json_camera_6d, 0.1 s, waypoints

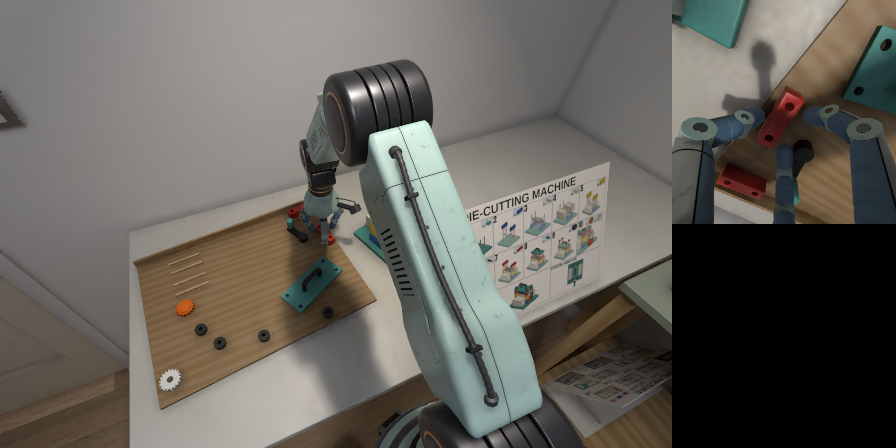R -36 17 899, 0 67 74, -79 45 -41, 44, tips 0 -30 146, 26 15 147, -25 15 146. Base. Head -39 48. Camera 721, 0 -67 -74
{"arm": {"position": [-0.036, 0.017, 0.899], "rotation": [0.611, 0.584, -0.535, -0.792, 0.453, -0.410], "gripper": 0.044, "thumb": [0.000, -0.030, 0.146], "index": [0.026, 0.015, 0.147], "middle": [-0.025, 0.015, 0.146]}, "base": [0.000, 0.000, 0.000], "head": [-0.680, 0.838]}

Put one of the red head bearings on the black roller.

{"arm": {"position": [-0.036, 0.025, 0.909], "rotation": [0.611, 0.586, -0.532, -0.792, 0.454, -0.409], "gripper": 0.044, "thumb": [0.000, -0.029, 0.147], "index": [0.026, 0.015, 0.146], "middle": [-0.026, 0.015, 0.146]}, "base": [0.000, 0.000, 0.001], "head": [-0.678, 0.838]}
